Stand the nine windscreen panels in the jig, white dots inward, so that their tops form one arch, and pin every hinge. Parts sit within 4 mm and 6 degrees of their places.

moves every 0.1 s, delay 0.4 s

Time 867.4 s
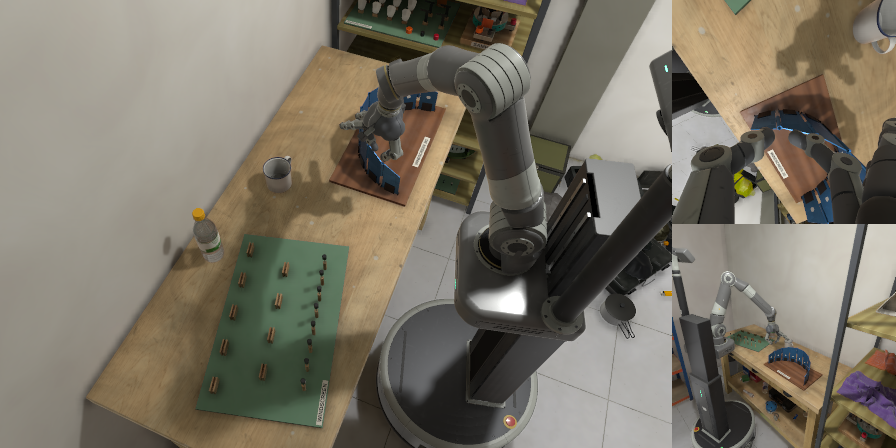C557 R527786494493599509431489572022t500474675i530623658m500519677r470623658e565654420

R477509460500488500500
R478510459499488500500i500503497
R478510460499488500500i500503497
R477509460499488500500
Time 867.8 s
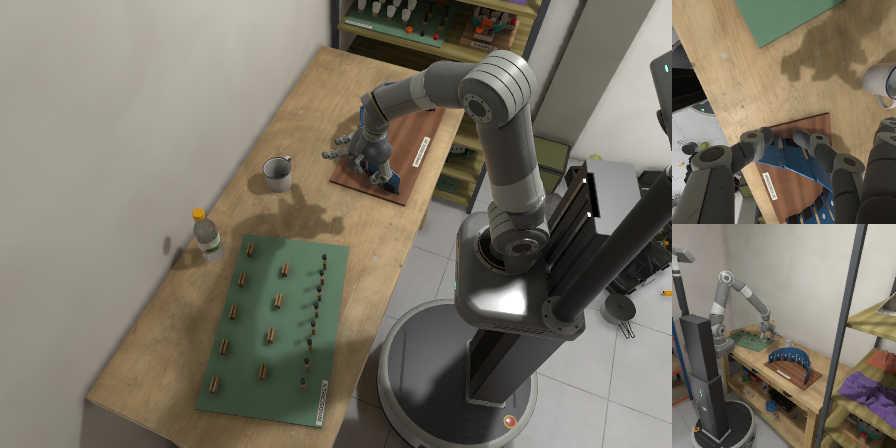C557 R516790476492599507419489558026t500474675i530622659m500523678r470624657e566654415

R477509460499488500500
R478510460499488500500i500503497
R478512460499488500500
R478513462499489500500
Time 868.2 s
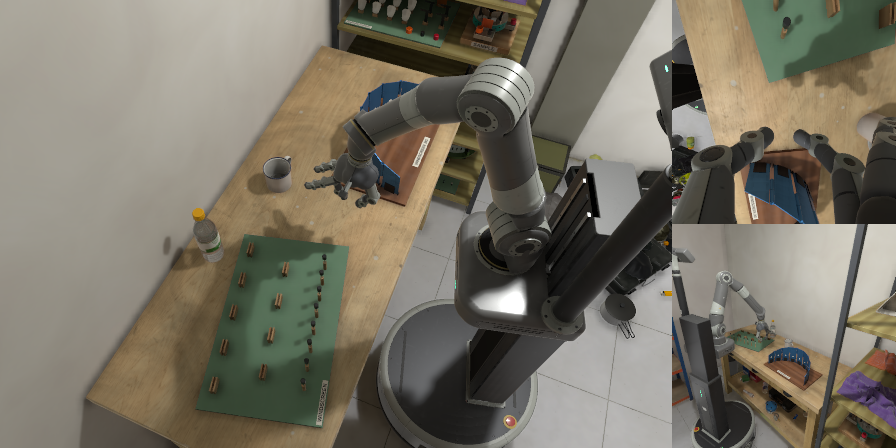C557 R506795458492600505410490542026t500474676i530621660m500523678r470624657e564654410

R480513464500490501500i500503497
R483513469500491501500
R487514476499494500500i500503497
R491513485499496500500i500503497
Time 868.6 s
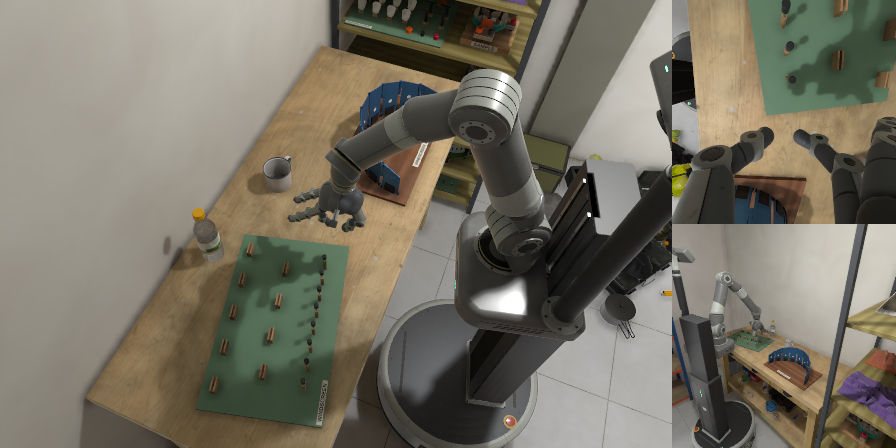C557 R496800440492600503403491524026t500474675i530620661m500523678r470624657e558657406

R496510493i500503497
R499505498i500503497e496503497
Ri500503497
R500500500i500504496
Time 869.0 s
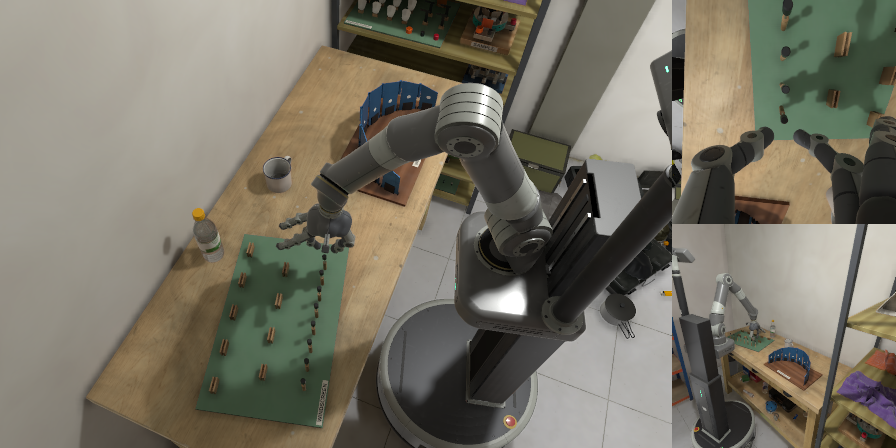C557 R490806429492600502401492514026t500474675i530618663m500523678r470624657e552660402

hold
Ri500506495
R500505500t500504500i500509492m500495500
R500514499
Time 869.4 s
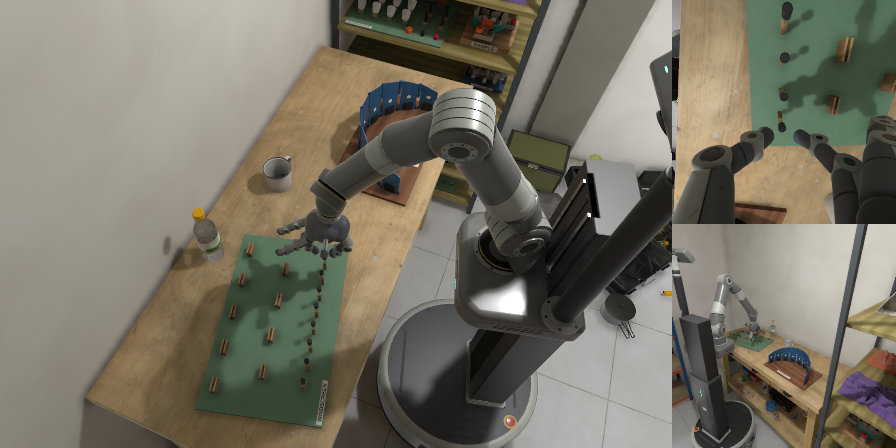C557 R490808428491600501401491514026t500474675i530615665m500523678r470624657e551661401

R500517499t500504500m500495500
R500514500t500504501m500495500
R500508500t500504500m500495500
Rt500504500m500495500
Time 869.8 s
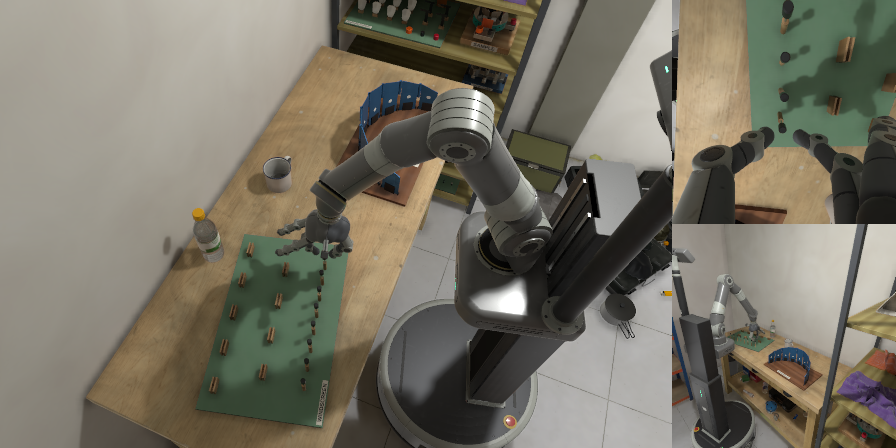C557 R490810428491600501401491514020t500476675i530619662m500520678r470624657e549662402

R500501500t500505500m500495500
Rt500505500m500494500
Rt500503499i500505496m500494498r500499501
R500499500t500508496i500502499m500484492r500494505
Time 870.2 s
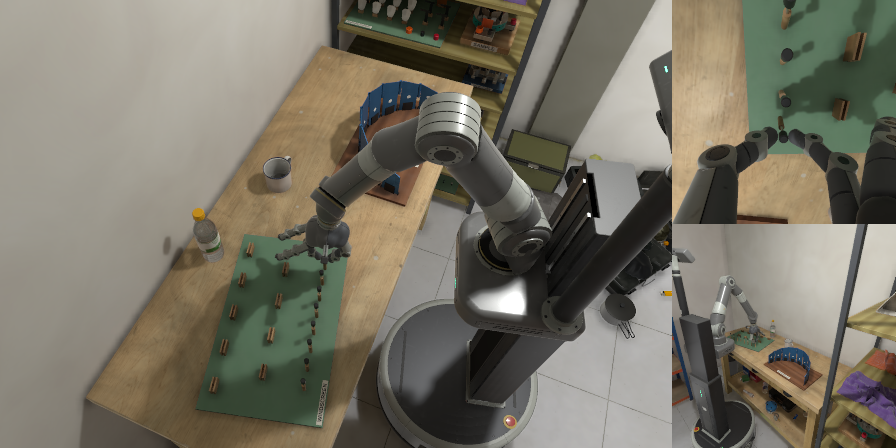C557 R490815428491600501401491514011t500480676i530619662m500515678r470624657e545664403

R500495500t500514493i500497502m500475487r500493506
R500488500t500516492i500492506m500475486r500492506
R501478500t500517493i500492506m500475488r500492506
R501469500i500492506r500492506
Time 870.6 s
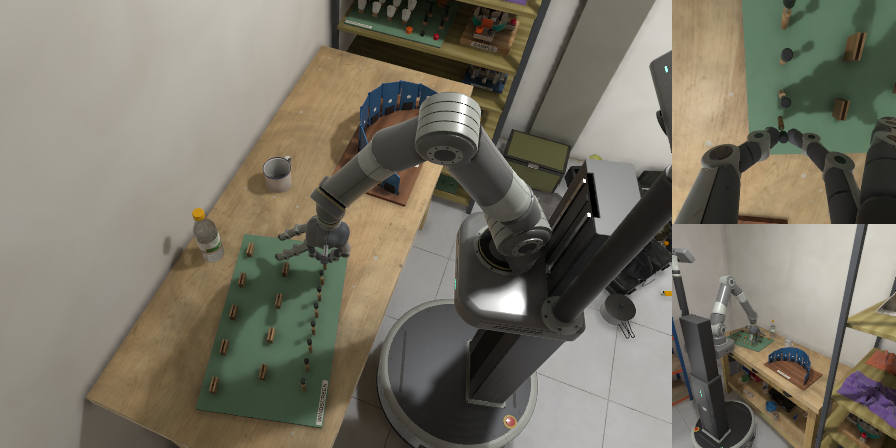C557 R490814428491600501401491514008t500482676i530621660m500513678r470623658e546664403

R500473500i500492505r500492505
R500487500i500492505m500475487r500492505
Ri500492505r500492505
Ri500492505r500492505
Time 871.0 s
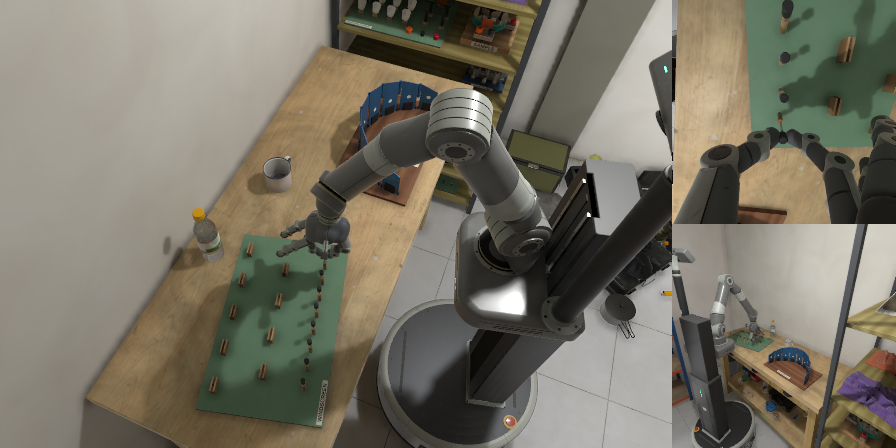C557 R490805428491600501401491514006t500483675i530613667m500512678r470614666e553659402

Ri500493504r500492505
R501495501r500492504
R501488504
R504477509500501500500
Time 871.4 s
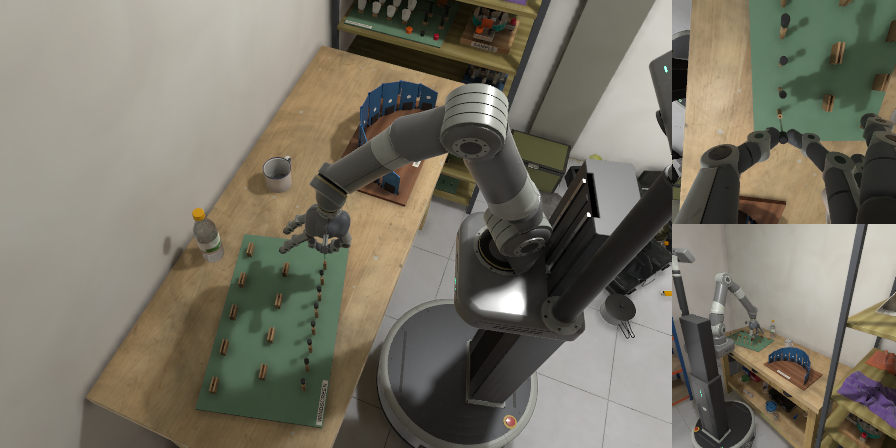C557 R490802428491600501401491514006t500483675i530603672m500512678r470604672e555658401

R509466517500502500500i500498501r500497501
R514464528500504500500
R518469537500506500500
R521478542500508500500
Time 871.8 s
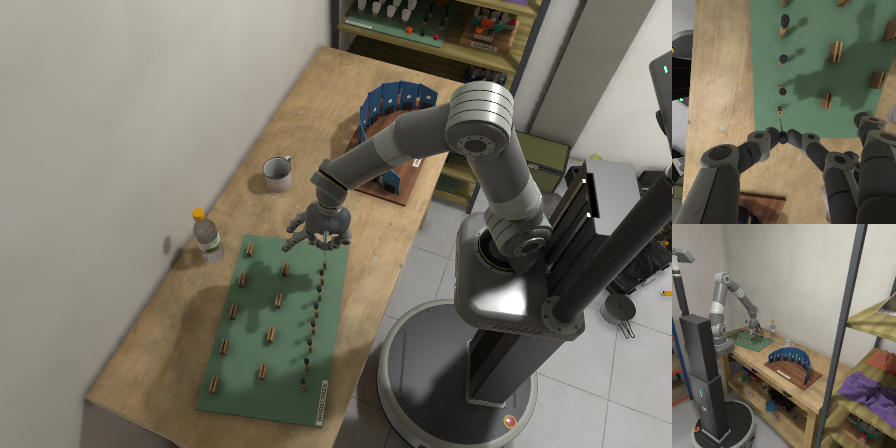C557 R491796430491600501401491515006t500483675i530599675m500512678r470597675e560656402

R522485545500509499500
R523490547500510499500
R523494548500510500500
R523497548500510500500
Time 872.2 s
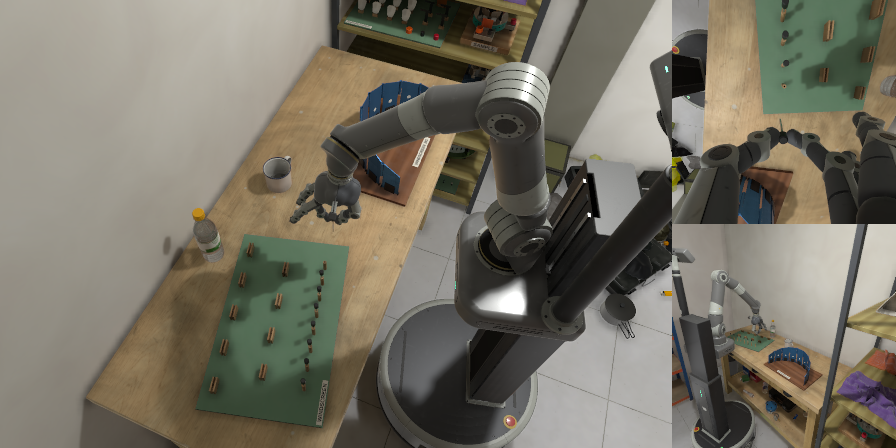C557 R498783445490599502403490523006t500483675i530598675m500512678r470595676e572651408

R524498548500511499500
R523499548500511499500e489503508
R523499548501510500500e487504509
R523498548501510500500
